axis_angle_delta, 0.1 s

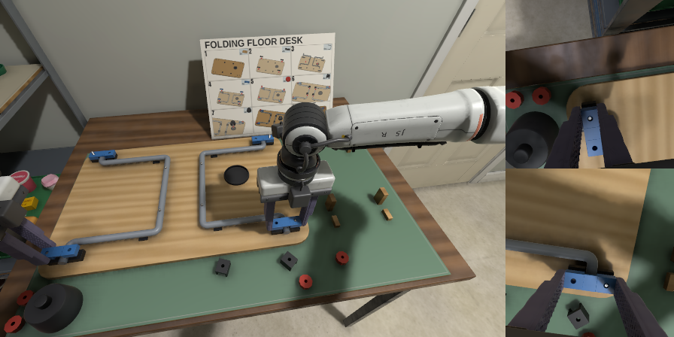R 407 -124 61, 0 0 -100, 1 -100 0, 67. L 408 382 62, 0 0 -100, 100 0 0, 21. Base. Camera 148 -11 539, 66 -10 -74, -14 -99 0

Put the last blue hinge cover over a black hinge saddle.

right position: 0.0 0.0 -0.5; rotation: 0.38 -0.79 -0.48 0.1; gripper: 5.9
left position: 0.0 0.0 -0.6; rotation: -0.31 -0.71 0.63 0.1; gripper: 1.1
base: 0.0 0.0 0.0
